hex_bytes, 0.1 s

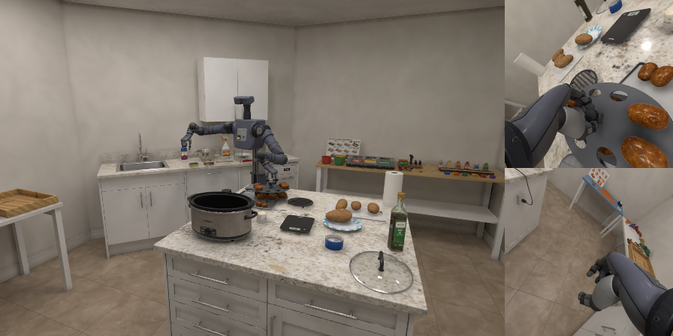R -586 427 2632, 0 100 1, -50 0 -87, 22, tips 15 21 124, 15 73 126, 7 43 74, -10 40 66, -21 39 59. L 136 587 2072, 0 100 0, -80 0 60, 22, tips 14 -29 124, 23 -66 125, 6 -65 124, -10 -41 63, -21 -39 56. Base. Camera 715, 0 22 97, 100 0 0

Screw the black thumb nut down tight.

800800800800800800C588008008008008008008008008008008008008008008008008008008018019F7EE1800800800800800800800800800800800800800800800800800800
